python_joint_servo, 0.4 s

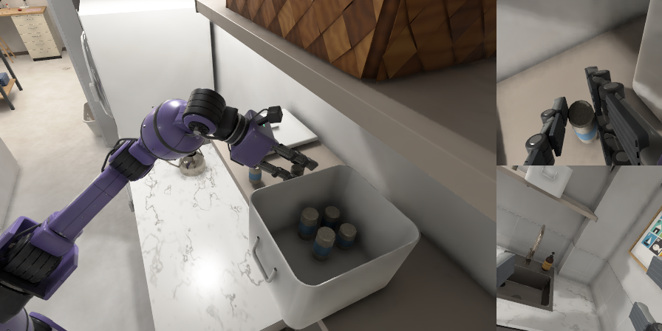R joints 47 76 72 134 -70 92 17, 298 -270 20, 83 55 -8, 55 -78 28, 128. L joints 145 82 -86 61 -106 83 30, 679 503 77, 72 36 -59, 44 -90 0, 28. Torso joints 493. Camera 733 18 476, -26 72 -65, 94 35 1
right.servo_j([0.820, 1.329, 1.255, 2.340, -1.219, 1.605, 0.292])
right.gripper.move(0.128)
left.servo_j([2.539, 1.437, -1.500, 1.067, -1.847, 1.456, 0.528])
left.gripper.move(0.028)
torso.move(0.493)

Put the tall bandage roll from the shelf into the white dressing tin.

right.servo_j([0.820, 1.328, 1.253, 2.340, -1.220, 1.605, 0.292])
left.servo_j([2.641, 1.373, -1.465, 1.023, -1.886, 1.545, 0.496])
left.gripper.move(0.026)
